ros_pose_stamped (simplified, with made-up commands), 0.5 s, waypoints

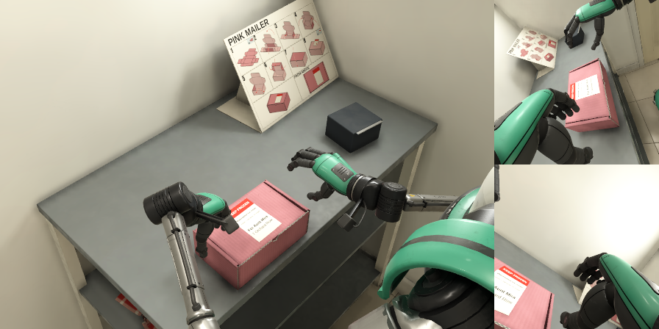R 441 -104 174, 67 -5 -74, 74 -6 67, 63, tips 15 8 124, 21 85 125, 4 85 126, -12 86 121, -28 87 110. L 475 156 184, -1 -1 -100, -28 96 0, 62, tips 15 -8 124, 21 -85 125, 4 -86 125, -12 -86 122, -27 -88 109. Base. Camera -7 618 983, 48 -57 -67, -76 -65 0
right_pose: {position: {x: 0.4412, y: -0.1036, z: 0.1739}, orientation: {x: 0.684, y: 0.634, z: 0.244, w: 0.266}}
right_gripper: {position: 0.0629}
right_thumb: {thumb_x: 0.0145, thumb_y: 0.0076, thumb_z: 0.1242}
right_index: {index_x: 0.0208, index_y: 0.0855, index_z: 0.1254}
right_middle: {middle_x: 0.0041, middle_y: 0.0855, middle_z: 0.1257}
right_ring: {ring_x: -0.0122, ring_y: 0.0861, ring_z: 0.1215}
right_little: {little_x: -0.0276, little_y: 0.0872, little_z: 0.1098}
left_pose: {position: {x: 0.4747, y: 0.1562, z: 0.1839}, orientation: {x: 0.141, y: -0.990, z: 0.003, w: 0.006}}
left_gripper: {position: 0.0623}
left_thumb: {thumb_x: 0.0146, thumb_y: -0.0081, thumb_z: 0.1241}
left_index: {index_x: 0.0210, index_y: -0.0853, index_z: 0.1252}
left_middle: {middle_x: 0.0042, middle_y: -0.0856, middle_z: 0.1252}
left_ring: {ring_x: -0.0125, ring_y: -0.0861, ring_z: 0.1219}
left_little: {little_x: -0.0272, little_y: -0.0883, little_z: 0.1088}
base: {forward: 0.0000, left: 0.0000, turn_left: 0.000}

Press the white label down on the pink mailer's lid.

right_pose: {position: {x: 0.4749, y: -0.0303, z: 0.1174}, orientation: {x: 0.685, y: 0.633, z: 0.242, w: 0.267}}
right_gripper: {position: 0.0627}
right_thumb: {thumb_x: 0.0146, thumb_y: 0.0077, thumb_z: 0.1243}
right_index: {index_x: 0.0208, index_y: 0.0857, index_z: 0.1254}
right_middle: {middle_x: 0.0041, middle_y: 0.0857, middle_z: 0.1257}
right_little: {little_x: -0.0284, little_y: 0.0906, little_z: 0.1084}
left_pose: {position: {x: 0.4748, y: 0.1568, z: 0.1837}, orientation: {x: 0.141, y: -0.990, z: 0.003, w: 0.006}}
left_thumb: {thumb_x: 0.0146, thumb_y: -0.0082, thumb_z: 0.1241}
left_index: {index_x: 0.0210, index_y: -0.0851, index_z: 0.1252}
left_middle: {middle_x: 0.0043, middle_y: -0.0855, middle_z: 0.1252}
left_ring: {ring_x: -0.0124, ring_y: -0.0863, ring_z: 0.1219}
left_little: {little_x: -0.0272, little_y: -0.0884, little_z: 0.1088}
base: {forward: 0.0001, left: 0.0001, turn_left: 0.000}
